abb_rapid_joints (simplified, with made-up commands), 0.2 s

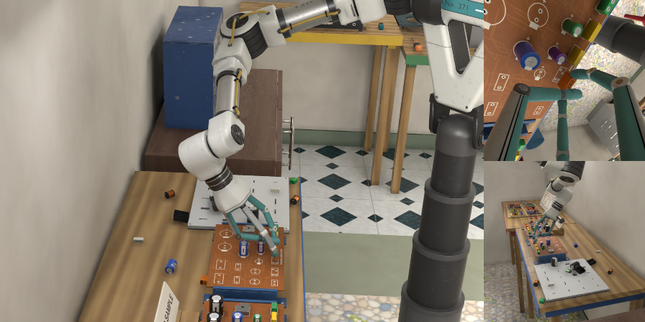R joints 61 47 -88 90 105 -74 -100, 441 -180 59, -40 40 -83, -58 59 56, 29, tips 0 23 184, 18 7 203, -19 7 203. Torso joints 522. Base. Camera 1498 844 1033, -61 -65 -45, -74 67 2
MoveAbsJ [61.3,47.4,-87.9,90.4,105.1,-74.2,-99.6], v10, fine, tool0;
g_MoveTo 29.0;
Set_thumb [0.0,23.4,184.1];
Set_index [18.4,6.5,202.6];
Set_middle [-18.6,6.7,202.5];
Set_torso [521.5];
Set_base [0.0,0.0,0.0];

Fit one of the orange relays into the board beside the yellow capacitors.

MoveAbsJ [60.7,48.1,-87.8,91.4,104.4,-72.7,-99.5], v20, fine, tool0;
g_MoveTo 14.0;
Set_thumb [0.0,23.5,183.8];
Set_index [4.1,3.7,199.5];
Set_middle [-4.7,5.1,198.5];
Set_base [0.1,0.0,0.0];
